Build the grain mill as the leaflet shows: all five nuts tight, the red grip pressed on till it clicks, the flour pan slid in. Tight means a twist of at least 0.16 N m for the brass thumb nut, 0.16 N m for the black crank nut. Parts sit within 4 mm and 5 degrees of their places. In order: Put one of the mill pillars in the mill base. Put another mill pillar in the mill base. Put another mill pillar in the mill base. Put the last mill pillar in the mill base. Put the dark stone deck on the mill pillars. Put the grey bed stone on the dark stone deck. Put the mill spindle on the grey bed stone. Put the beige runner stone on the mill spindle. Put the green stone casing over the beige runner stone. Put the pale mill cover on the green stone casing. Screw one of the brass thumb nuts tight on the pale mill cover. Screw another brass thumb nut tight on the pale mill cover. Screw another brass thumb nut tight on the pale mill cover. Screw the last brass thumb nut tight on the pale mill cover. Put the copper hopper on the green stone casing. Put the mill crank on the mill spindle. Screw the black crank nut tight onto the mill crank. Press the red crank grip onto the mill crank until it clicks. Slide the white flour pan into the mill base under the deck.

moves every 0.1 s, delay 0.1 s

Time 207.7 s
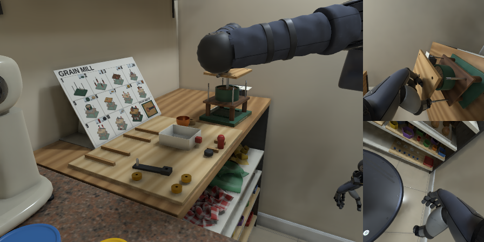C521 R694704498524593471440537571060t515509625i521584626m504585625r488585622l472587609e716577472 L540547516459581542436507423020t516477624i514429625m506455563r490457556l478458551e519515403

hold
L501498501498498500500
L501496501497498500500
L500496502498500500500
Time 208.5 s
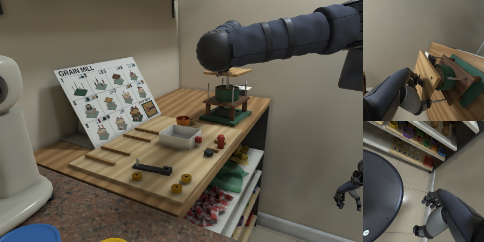C521 R694704498524593471440537571060t515509625i521584626m504585625r488585622l472587609e716577472 L540546516459582540436505423020t516477624i514429625m506455563r490457556l478458551e519514405

L500500498500498500500t500476493i504523493
L501499498
L502500498e500497500
L501500499e499495498
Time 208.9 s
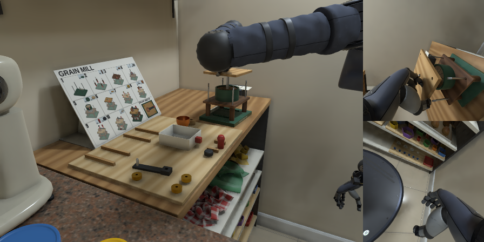C521 R694704498524593471440537571060t515509625i521584626m504585625r488585622l472587609e716577472 L540546516458582539437505422020t515476624i515429625m506455563r490457556l478458551e519514405

L500500500500502500500e500498500
L500500501
L501500502
hold
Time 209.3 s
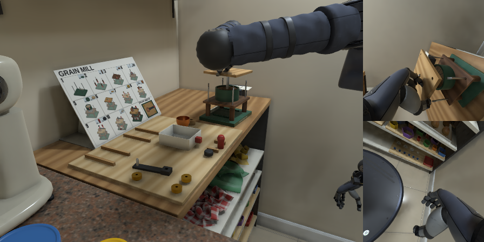C521 R694704498524593471440537571060t515509625i521584626m504585625r488585622l472587609e716577472 L540546516459582540436505423020t514476624i515429625m506455563r490457556l478458551e519513404

L501500501500498500500
L500502500
L500505499500500500500
L499504499t503476493
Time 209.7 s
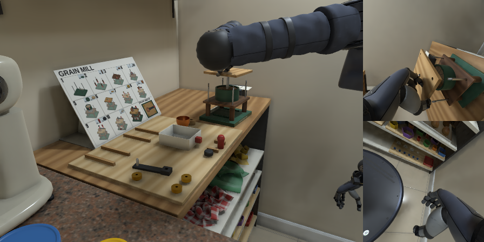C521 R694704498524593471440537571060t515509625i521584626m504585625r488585622l472587609e716577472 L541547516458582539437505422020t514477624i515429625m506455563r490457556l478458551e519513405

hold
hold
hold
L500498501498500500500
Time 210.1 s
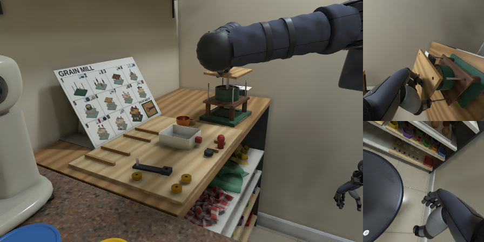C521 R694704498524593471440537571060t515509625i521584626m504585625r488585622l472587609e716577472 L540547516458582540437506422020t516477624i515429625m506455563r490457556l478458551e519514404

L499495502497500500500
L497496502498501500500
L496499500499502500500
L498499497500501500500
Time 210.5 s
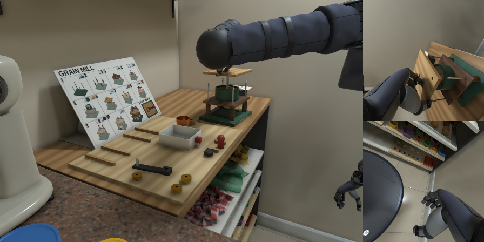C521 R694704498524593471440537571060t515509625i521584626m504585625r488585622l472587609e716577472 L540546516459583538437504423020t516477624i515429625m506455563r490457556l478458551e519513406

L501499496500499500500
L504500497500497500500
L506500499
L505500501
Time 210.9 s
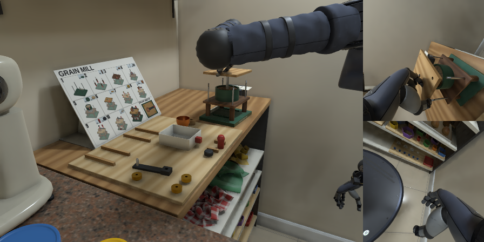C521 R694704498524593471440537571060t515509625i521584626m504585625r488585622l472587609e716577472 L540546515458583537438504422020t516477624i515429625m506455563r490457556l478458551e519513405

L502500503500501500500
L499500504500503500500
L498500504500503500500
L497500503500501500500
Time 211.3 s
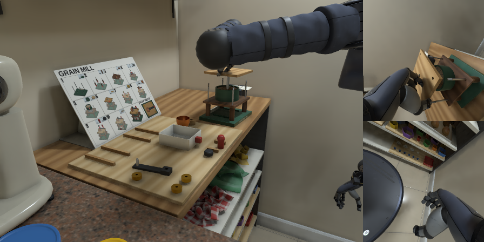C521 R694704498524593471440537571060t515509625i521584626m504585625r488585622l472587609e716577472 L541546516459583538436503423020t516477624i515429625m506455563r490457556l478458551e519513406

L498500501500498500500
L498499498500497500500
L499500496500498500500
L500503497
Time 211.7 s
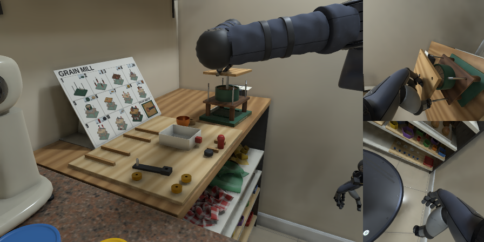C521 R694704498524593471440537571060t515509625i521584626m504585625r488585622l472587609e716577472 L540546516458583537438503422020t516477624i515429625m506455563r490457556l478458551e519513406

L502505499500501500500
hold
L500502500500501500500t500475493
hold
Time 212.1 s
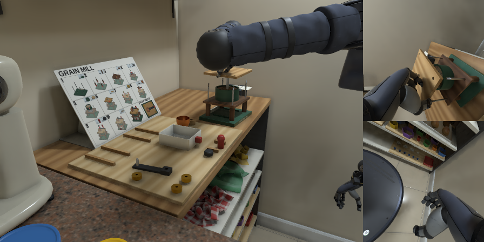C521 R694704498524593471440537571060t515509625i521584626m504585625r488585622l472587609e716577472 L540547516459583538437504422020t516477624i515429625m506455563r490457556l478458551e519513405

hold
L499498500498501500500
L498496500497501500500
L500497500498501500500
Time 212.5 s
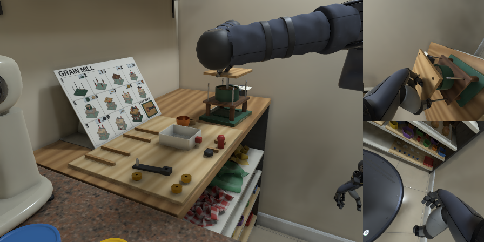C521 R694704498524593471440537571060t515509625i521584626m504585625r488585622l472587609e716577472 L540547516459583537436504423020t516477624i515429625m506455563r490457556l478458551e519513405

L502499499499500500500
L503499499499498500500
L503499501500497500500
hold
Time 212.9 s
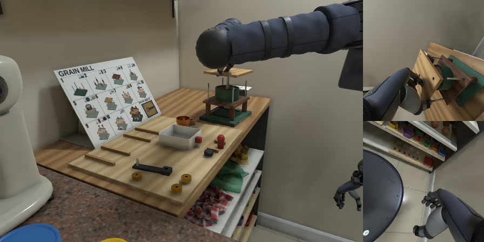C521 R694704498524593471440537571060t515509625i521584626m504585625r488585622l472587609e716577472 L541546515459584535437502422020t515477624i515429625m506455563r490457556l478458551e519513406

L500500503
L498500503500502500500
L496500502500503500500
L496500500
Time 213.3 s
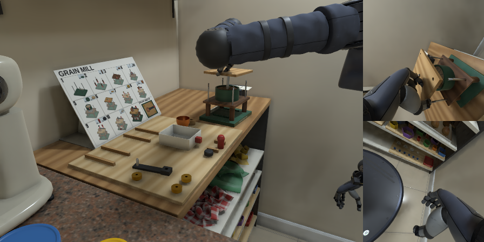C521 R694704498524593471440537571060t515509625i521584626m504585625r488585622l472587609e716577472 L540546517460584536437503423020t514477624i515429625m506455563r490457556l478458551e519513407

L498500498
L500500497500498500500
L502500497500497500500
L503500497t503475492i503522494
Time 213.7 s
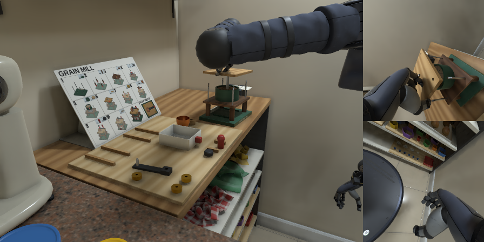C521 R694704498524593471440537571060t515509625i521584626m504585625r488585622l472587609e716577472 L540546516459584536437503422020t514477624i515429625m506455563r490457556l478458551e519513406

L502501499499500500500
L501503501499501500500
L499505502
L499504501500501500500
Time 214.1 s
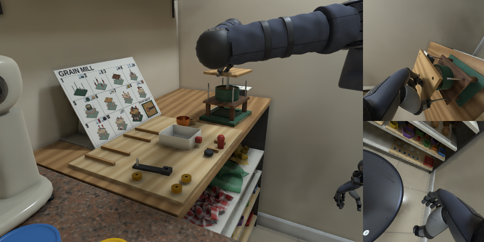C521 R694704498524593471440537571060t515509625i521584626m504585625r488585622l472587609e716577472 L540547516459584535437502422019t515476624i514429625m506455563r490457556l478458551e519513406

hold
hold
L500501501
hold
L500498500501500501500
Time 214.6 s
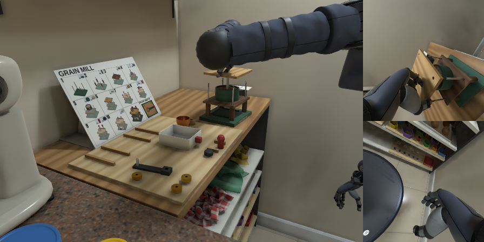C521 R694704498524593471440537571060t515509625i521584626m504585625r488585622l472587609e716577472 L540547516460584536437503422019t516476624i514429625m506455563r490457556l478458551e519513406

L499494499
L498495498501500501500
L498496498
L499498498501500500500t502477493i504524493
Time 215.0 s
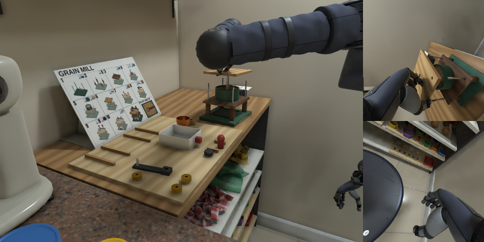C521 R694704498524593471440537571060t515509625i521584626m504585625r488585622l472587609e716577472 L540546516459583537437503423019t515476624i515428625m506455563r490457556l478458551e519513405

hold
hold
hold
L501501500502499497500
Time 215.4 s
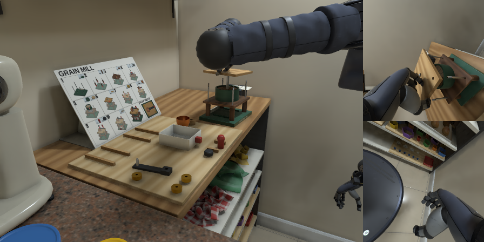C521 R694704498524593471440537571060t515509625i521584626m504585625r488585622l472587609e716577472 L540546515459583538437504423019t515476624i516428625m506455563r490457556l478458551e519513405

L501502500503497495500
L501503499502498496500e500499495
L500504500
L500504500
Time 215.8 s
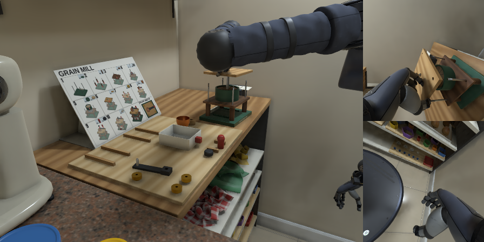C521 R694704498524593471440537571060t515509625i521584626m504585625r488585622l472587609e716577472 L540546515462584539439509421019t514476624i516428625m506455563r490457556l478458551e519513403

L500505500
hold
hold
hold
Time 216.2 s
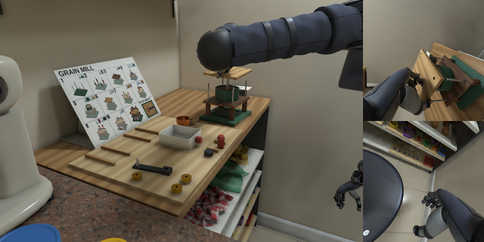C521 R694704498524593471440537571060t515509625i521584626m504585625r488585622l472587609e716577472 L540548515462584539439509421019t515476624i516428625m506455563r490457556l478458551e519513403

L500499501
L500498501t503476493
L500498502
L500500503
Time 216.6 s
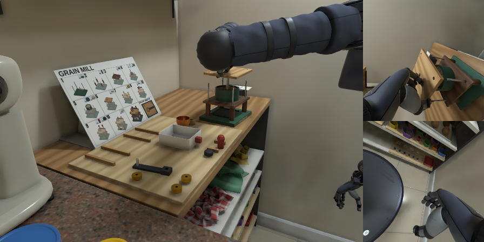C521 R694704498524593471440537571060t515509625i521584626m504585625r488585622l472587609e716577472 L540547515462584539439509421019t516476624i516428625m506455563r490457556l478458551e519513403

L500500503
L501501502
L501501502
L501501502
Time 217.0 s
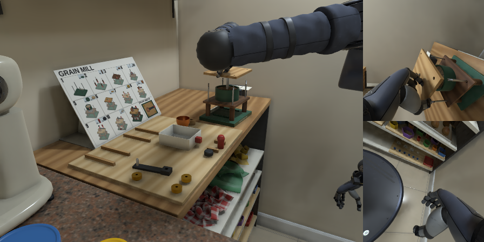C521 R694704498524593471440537571060t515509625i521584626m504585625r488585622l472587609e716577472 L540547516462584539439509421019t516476624i516428625m506455563r490457556l478458551e519513404

L500502501
L500502500
hold
hold
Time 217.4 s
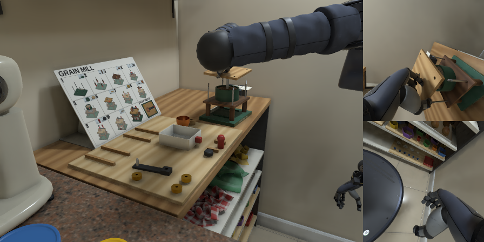C521 R694704498524593471440537571060t515509625i521584626m504585625r488585622l472587609e716577472 L540548517462584539439509421019t516476624i516429625m506455563r490457556l478458551e519514404

L499500500
L498499501
L497499502
L497500502
L497500502
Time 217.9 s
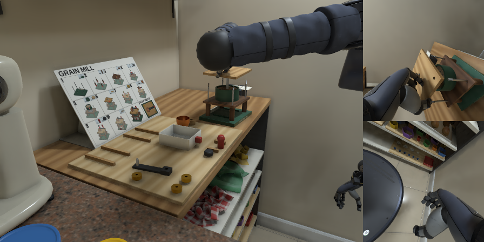C521 R694704498524593471440537571060t515509625i521584626m504585625r488585622l472587609e716577472 L540548517462584539439509421019t516476624i516429625m506455563r490457556l478458551e519514404

L498501502
L500501500
L501502498
L502502497500499500500
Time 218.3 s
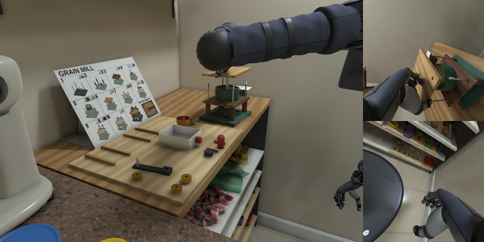C521 R694704498524593471440537571060t515509625i521584626m504585625r488585622l472587609e716577472 L539548517462584539439509421019t516476624i516429625m506455563r490457556l478458551e519514405

L502502497
hold
L501501500
hold
